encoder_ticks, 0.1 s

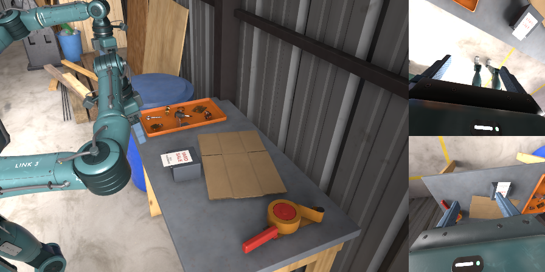R joints 94 36 -76 104 86 -101 71, 472 -130 1125, 20 0 -98, 7 100 1, 82. L joints 117 37 -105 73 110 -98 34, 539 247 1180, 0 0 -100, 0 -100 0, 110. Torso joints 452. Base. Camera 227 -856 1609, 46 69 -56, 83 -56 -1
3117,2455,1181,3234,3030,904,2860,82,3380,2465,849,2874,3300,937,2439,110,452,0,0,2048

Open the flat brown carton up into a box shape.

3052,2418,1141,3207,2987,952,2899,60,3379,2466,849,2875,3300,937,2440,110,453,0,0,2048
